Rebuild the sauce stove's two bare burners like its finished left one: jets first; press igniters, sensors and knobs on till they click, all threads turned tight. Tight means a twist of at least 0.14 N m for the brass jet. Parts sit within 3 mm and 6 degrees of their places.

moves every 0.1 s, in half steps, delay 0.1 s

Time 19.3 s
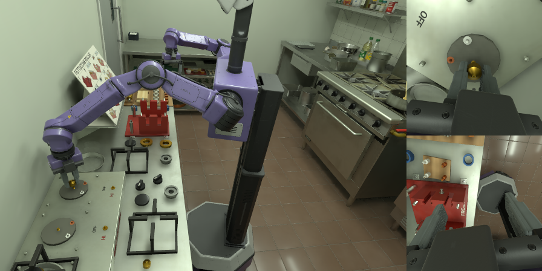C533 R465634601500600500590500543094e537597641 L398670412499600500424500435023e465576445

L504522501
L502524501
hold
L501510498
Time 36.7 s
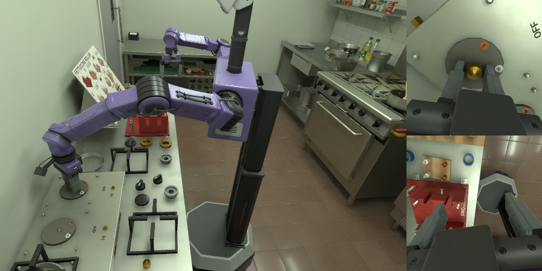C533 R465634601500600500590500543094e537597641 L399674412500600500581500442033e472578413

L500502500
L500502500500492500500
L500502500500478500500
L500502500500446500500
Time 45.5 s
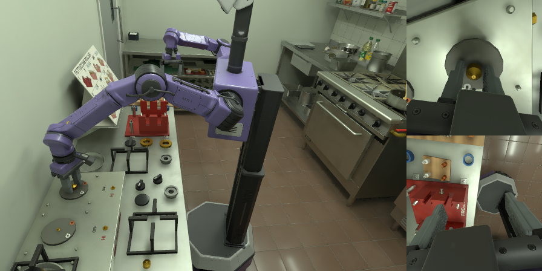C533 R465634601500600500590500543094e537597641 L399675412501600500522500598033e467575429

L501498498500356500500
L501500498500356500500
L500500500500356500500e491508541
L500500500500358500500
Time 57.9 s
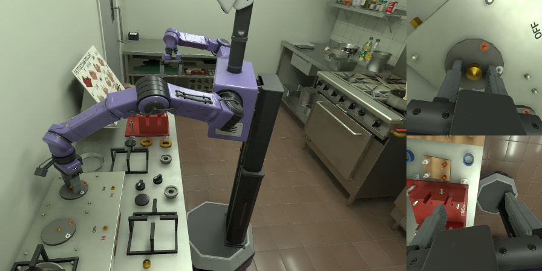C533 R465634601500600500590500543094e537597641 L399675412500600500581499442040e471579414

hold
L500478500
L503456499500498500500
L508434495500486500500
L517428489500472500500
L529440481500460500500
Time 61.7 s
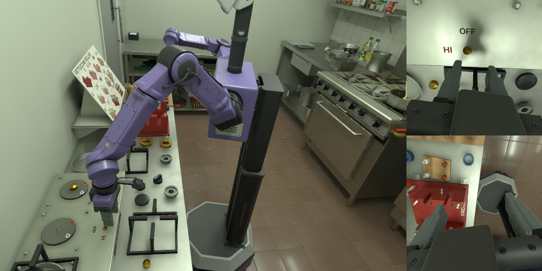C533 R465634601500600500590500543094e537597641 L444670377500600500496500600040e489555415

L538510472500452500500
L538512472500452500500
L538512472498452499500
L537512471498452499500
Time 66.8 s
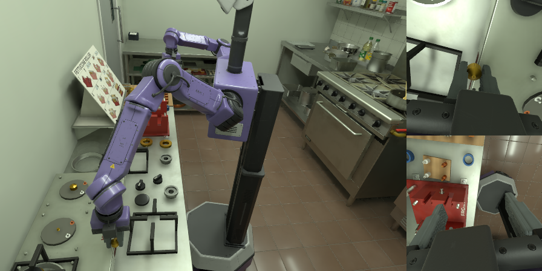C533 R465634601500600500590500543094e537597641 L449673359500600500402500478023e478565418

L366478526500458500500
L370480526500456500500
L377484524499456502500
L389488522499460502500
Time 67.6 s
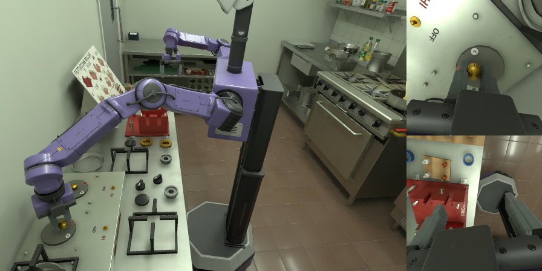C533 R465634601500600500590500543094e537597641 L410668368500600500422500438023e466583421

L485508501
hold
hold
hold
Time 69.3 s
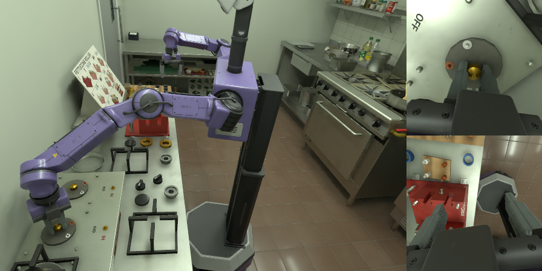C533 R465634601500600500590500543094e537597641 L406674368499600500421499439023e465589420

L500504500500638500500
L500504500500642500500e505496491
L500504500500642500500
L500504500500642500500
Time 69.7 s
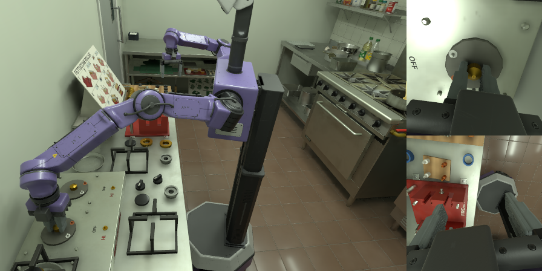C533 R465634601500600500590500543094e537597641 L406674368499600500400499508023e466588418

L500504500500642500500
L500504500500644500500
L500502500500644500500
L500502500500644500500
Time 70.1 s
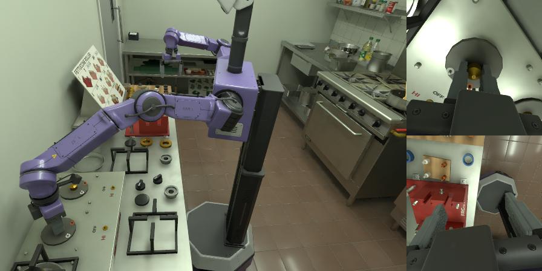C533 R465634601500600500590500543094e537597641 L406674368499600500437500578023e467588416

L500502500500642500500
L500502500499642502500e505496487
L500502500499642502500
L500502500499642502500
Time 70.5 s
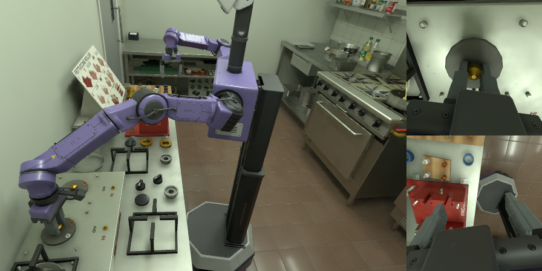C533 R465634601500600500590500543094e537597641 L406674368500600501514500599023e469587413

L500502500498642499500
L500502500497642501500
L500502500499642502500
L500502500499640502500
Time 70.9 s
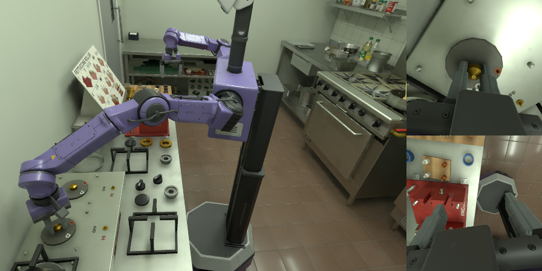C533 R465634601500600500590500543094e537597641 L406674368500600500582500558023e470586411

L500502500499640502500
L500502500499640502500
L500502500499634502500
L500502500500596500500
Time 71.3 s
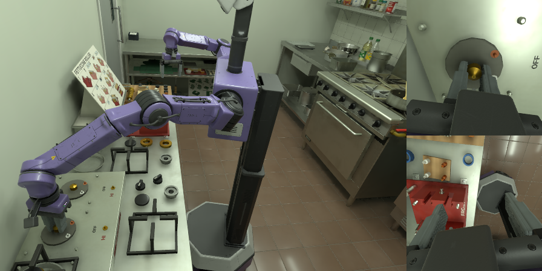C533 R465634601500600500590500543094e537597641 L406674368500600500598500481023e473586407

L500502500500554500500
hold
hold
hold
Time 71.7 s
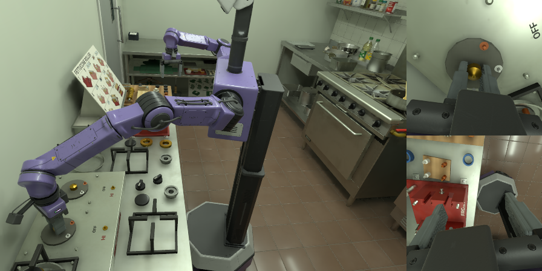C533 R465634601500600500590500543094e537597641 L406674368500600500581500442023e474587405

hold
L500502500500498500510
hold
hold
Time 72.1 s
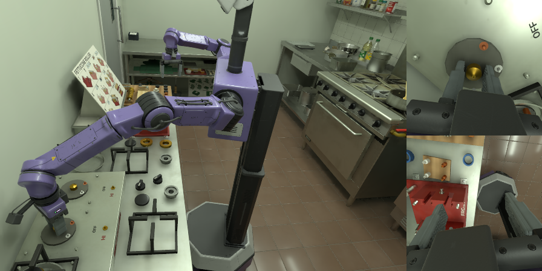C533 R465634601500600500590500543094e537597641 L406674368500600500581500442033e474587405

hold
L500498500500492500500
L500498500500478500500
L500498500502446501500
L499498502502410501500
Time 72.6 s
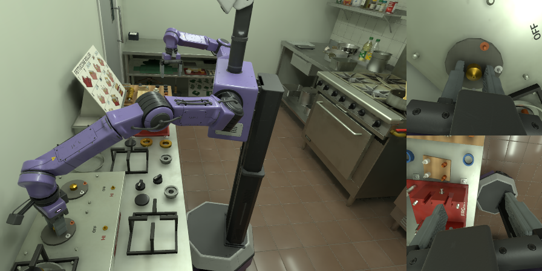C533 R465634601500600500590500543094e537597641 L406674368500600500585500447033e474586405

L500500500500380500500e485498522
L500500500500364500500
L500500500500358500500
L500498500500356500500
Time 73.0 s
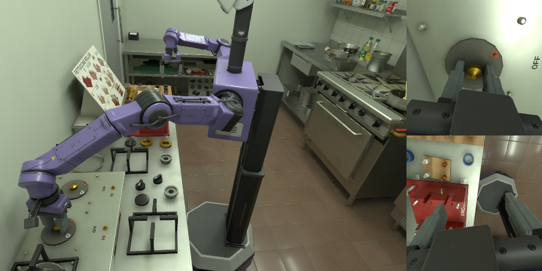C533 R465634601500600500590500543094e537597641 L406674368500600500600500501033e472586408

L500500500500356500500
L500500500501356498500
L500500500501358498500
L500500500502358501500
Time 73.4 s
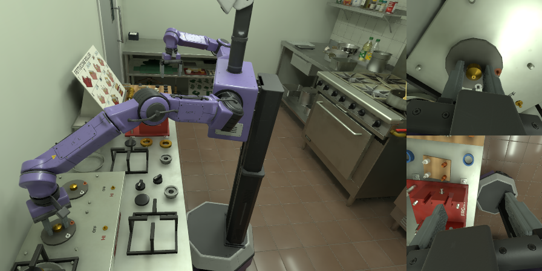C533 R465634601500600500590500543094e537597641 L406674369499600500567500574033e470586411

L500500500500358500500
L502500501500356500500e487504523
L500500500500356500500
L500500500500356500500
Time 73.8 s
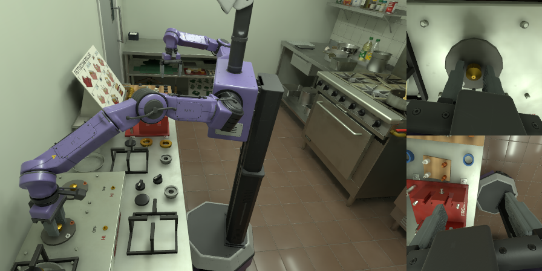C533 R465634601500600500590500543094e537597641 L406674369500600500481500598033e468587415

L500500500502358501500
L500500500502358501500
L500500500502358501500
L500500500500356500500
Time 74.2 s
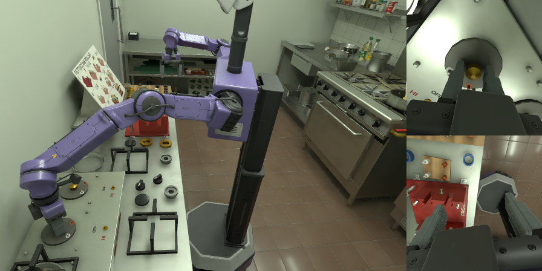C533 R465634601500600500590500543094e537597641 L405674369499600500421499561033e467588417

L501498498501356498500
L500498500501356498500e492510514
L500500500500372500500
L500502500500400500500
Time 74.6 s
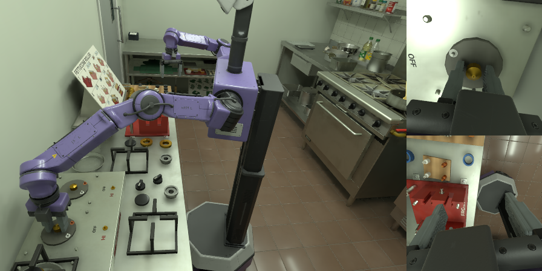C533 R465634601500600500590500543094e537597641 L405674368500600500401500484033e466589419

L500500500500432500500
L500498500500458500500
L500500500500476500500
hold
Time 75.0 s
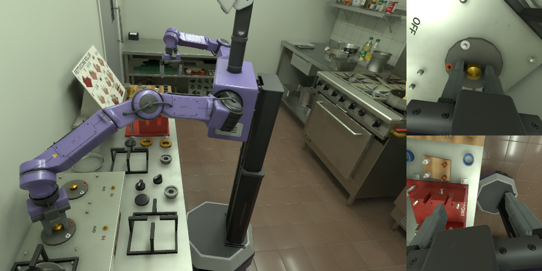C533 R465634601500600500590500543094e537597641 L405674368500600500420500440033e465590420

hold
hold
L500500500500500500467
hold
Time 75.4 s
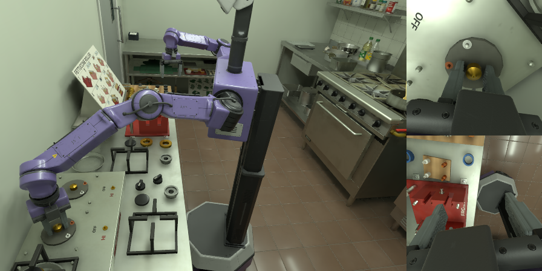C533 R465634601500600500590500543094e537597641 L405674368500600500423500436033e465590420

hold
hold
L500498500500524500500
L500498500500566500500
L500498500500608500500e504494495
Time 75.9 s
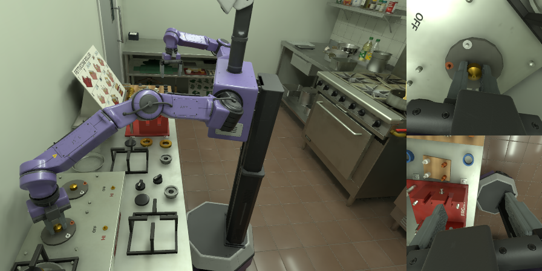C533 R465634601500600500590500543094e537597641 L405674369500600500422500437023e465590420

L500498500499632502500
L500498500499640502500
L500498500500640500500
L500498500500640500500
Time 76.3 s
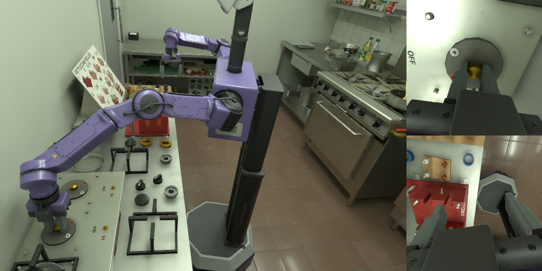C533 R465634601500600500590500543094e537597641 L406674369500600500400500499023e466589419

L500498500500640500500e506496489
L500498500499642502500
L498498499499642502500
L498498499500642500500
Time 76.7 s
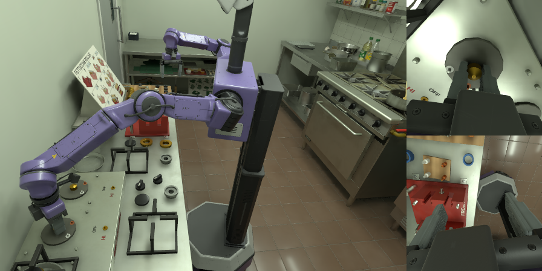C533 R465634601500600500590500543094e537597641 L406674369500600500430500571023e467588417

L498498499500642500500
L498498499500642500500
L498498499499642502500
L497498501499640502500e508494486
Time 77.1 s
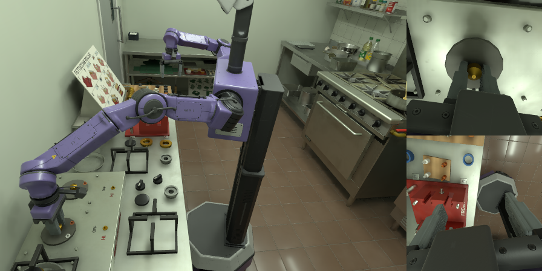C533 R465634601500600500590500543094e537597641 L406674368500600500504500600023e468587414

L499498502499640502500
L499498502500640500500
L499498502500642500500
L499498502500642500500
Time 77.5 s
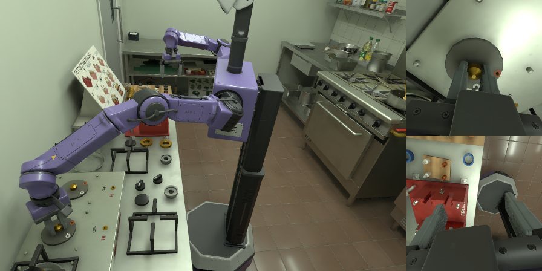C533 R465634601500600500590500543094e537597641 L406674368500600500575500566023e470586411

L499498502499642502500
L499498502499642502500
L499498502500642500500
L499498502500616500500
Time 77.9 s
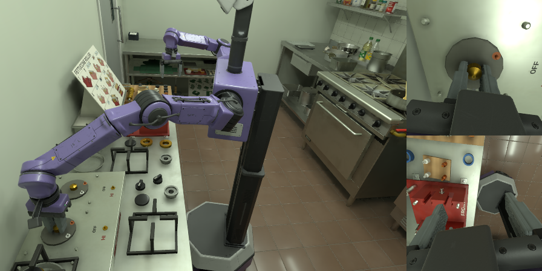C533 R465634601500600500590500543094e537597641 L406675368500600500600500491023e472586407

L499498502500574500500
hold
hold
hold
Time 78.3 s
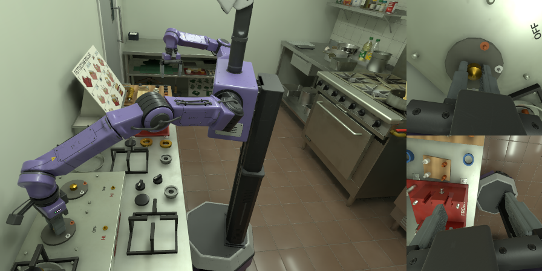C533 R465634601500600500590500543094e537597641 L406675368500600500582500442023e474587405

hold
L499498502502500501510
hold
hold
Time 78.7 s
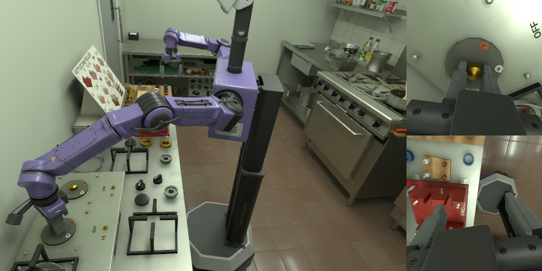C533 R465634601500600500590500543094e537597641 L405674368500600500581500442033e474587405

hold
L503500499500492500500
L503502499500476500500e494496511
L500500500500446500500
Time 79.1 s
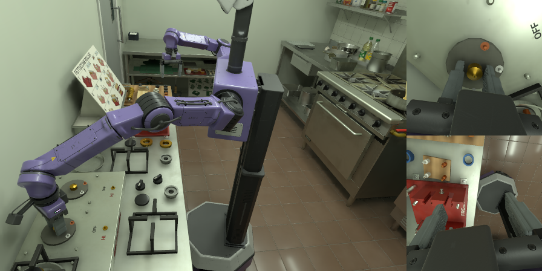C533 R465634601500600500590500543094e537597641 L405674368500600501582501443033e474587405

L500500500500410500500
L500500500500380500500
L500500500500364500500
L500500500501358498500
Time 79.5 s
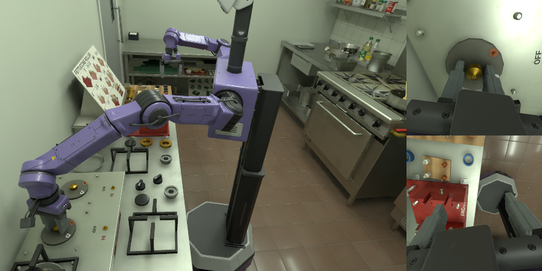C533 R465634601500600500590500543094e537597641 L406674369499600500600501501033e472586408

L500500500501356498500
L500500500501356498500
L500500500500358500500
L500500500500358500500
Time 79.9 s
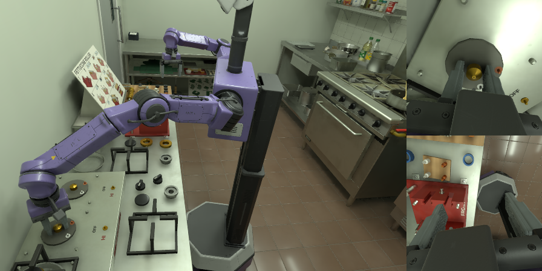C533 R465634601500600500590500543094e537597641 L405674368500600500574500567033e470586411

L502500501500358500500
L502500501500356500500
L500500500500356500500e488506521
L500500500502356501500
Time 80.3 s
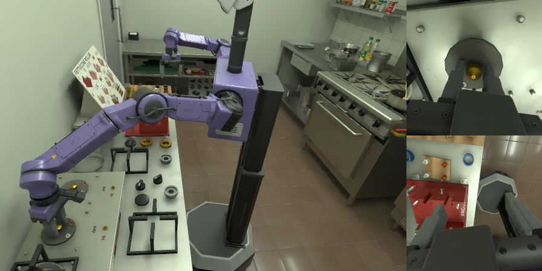C533 R465634601500600500590500543094e537597641 L406674369499600500502500600033e469587413

L500500500502358501500
L500498500502358501500
L501500498501358498500
L500500500501356498500
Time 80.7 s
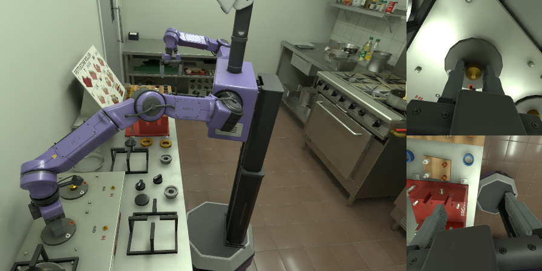C533 R465634601500600500590500543094e537597641 L406674369499600500428499569033e467587416

L500500500500356500500e487510517
L500500500500356500500
L500500500500358500500
L500500500502372501500
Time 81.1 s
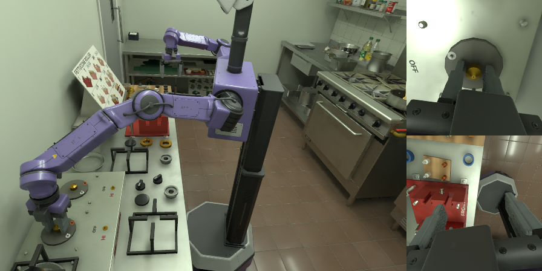C533 R465634601500600500590500543094e537597641 L405675369500600500400500494033e466589419

L500498500502400501500
L500500500500430500500
L500500500500456500500
L500500500500476500500
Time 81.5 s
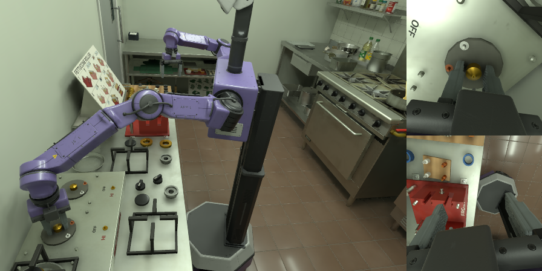C533 R465634601500600500590500543094e537597641 L405674368500600500419500441033e465590420

hold
L502500501500496500500
hold
L500500500500500500467
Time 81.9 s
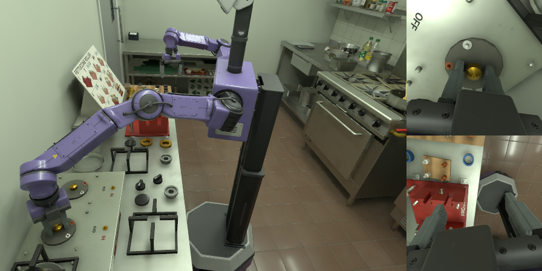C533 R465634601500600500590500543094e537597641 L406675368499600500424500435033e465590420

hold
hold
hold
L500500500500524500500
L500500500500568500500
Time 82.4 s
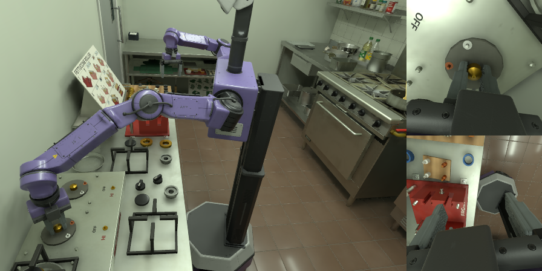C533 R465634601500600500590500543094e537597641 L406675368500600500424500435023e465590420

L500500500500608500500e503498497
L500500500500632500500
L500500500499638502500
L500500500499640502500
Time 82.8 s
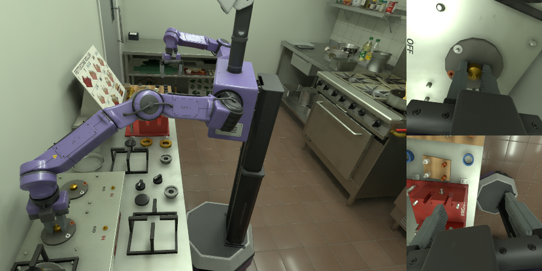C533 R465634601500600500590500543094e537597641 L406675369500600500402500479023e465590419

L500498500499642502500
L500498500499642502500
L500498500499642502500
L500498500499642502500e505494487
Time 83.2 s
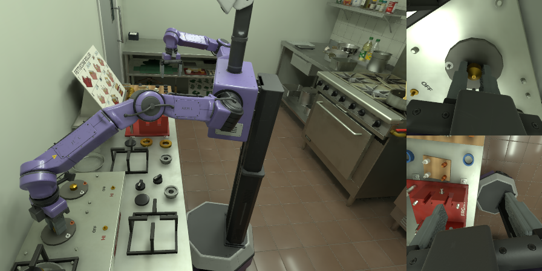C533 R465634601500600500590500543094e537597641 L406675368500600500417500556023e467588417

L500498500499642502500
L500498500500640500500
L500498500500640500500
L499498502500640500500
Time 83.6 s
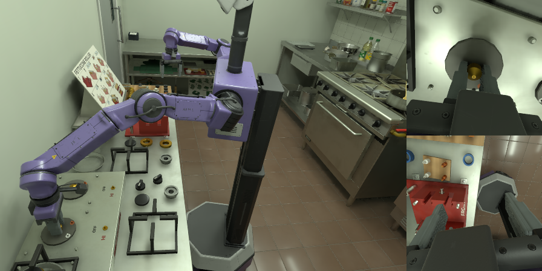C533 R465634601500600500590500543094e537597641 L406675368500600500494500600023e468587414

L499498502499642502500
L499498502499642502500
L499498502499642502500
L499498502499642502500e510496485
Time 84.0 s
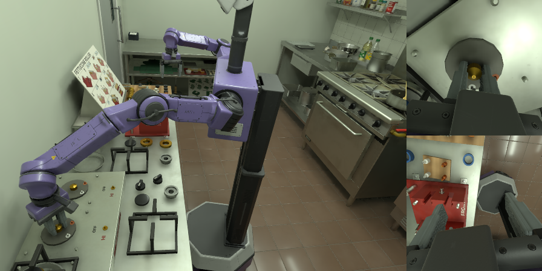C533 R465634601500600500590500543094e537597641 L406675368500600500568500573023e470586411

L499498502499642502500
L499498502499642502500
L499498502499640502500
L499498502499640502500
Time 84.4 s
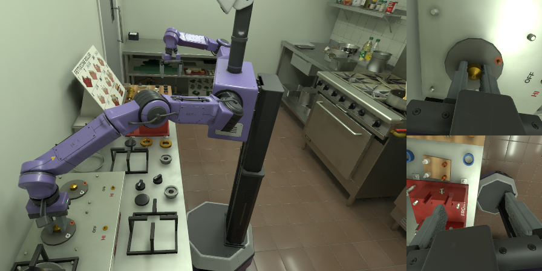C533 R465634601500600500590500543094e537597641 L406675368500600500600500500023e472586408

L499498502499616502500
L499498502500574500500
hold
L499498502502510501500
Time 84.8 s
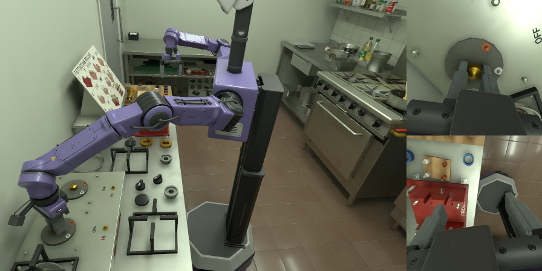C533 R465634601500600500590500543094e537597641 L406675368500600500584500445023e473587406

hold
hold
hold
L499498502500500500510
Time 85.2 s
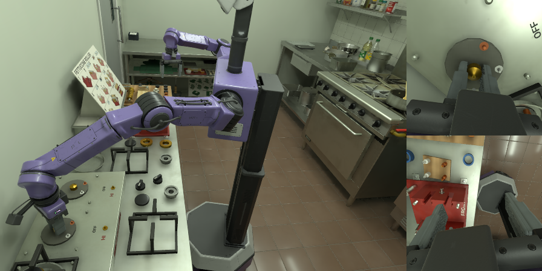C533 R465634601500600500590500543094e537597641 L406675368500600500581500441023e473587405

hold
hold
hold
L503500499502496501500
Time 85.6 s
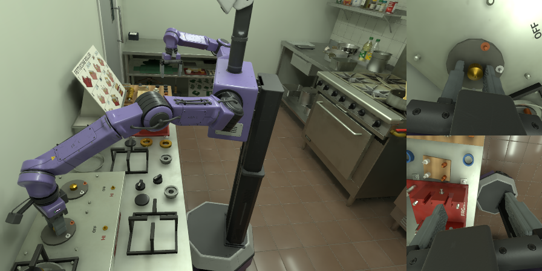C533 R465634601500600500590500543094e537597641 L405674369500600500581500441033e473587406

L501500498502484501500
L501502498500464500500
L500502500500428500500
L500502500500394500500
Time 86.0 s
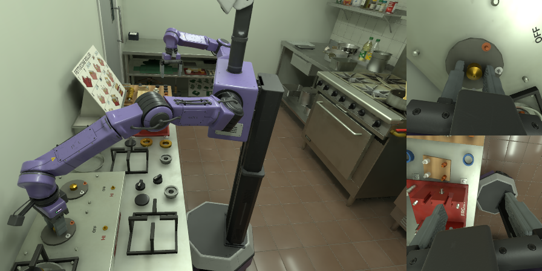C533 R465634601500600500590500543094e537597641 L405675368500600500587500451033e473587406

L502500501500370500500
L500500500500360500500e484498526
L500500500500358500500
L500498500500356500500
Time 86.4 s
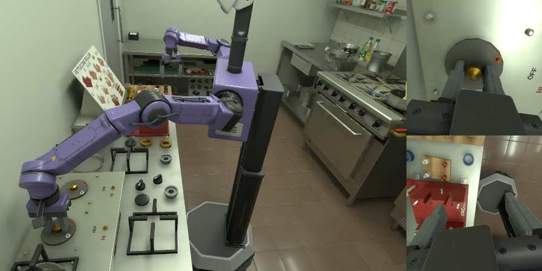C533 R465634601500600500590500543094e537597641 L406675368500600500598500521033e472586408

L500498500500356500500
L500498500500356500500
L500500500502358501500
L500500500502358501500
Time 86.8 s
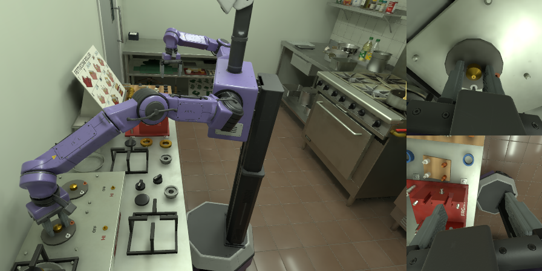C533 R465634601500600500590500543094e537597641 L405675369499600500550501586033e469586412

L500500500503358499500
L500500500501356498500
L500500500501356498500
L500500500500356500500e488506521
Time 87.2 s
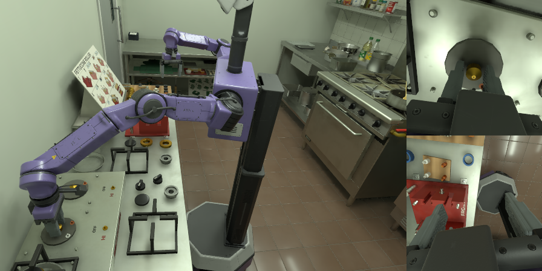C533 R465634601500600500590500543094e537597641 L405675368500600500471500596033e468587414

L500500500500358500500
L502500501500358500500
L500500500502358501500
L502500501502356501500
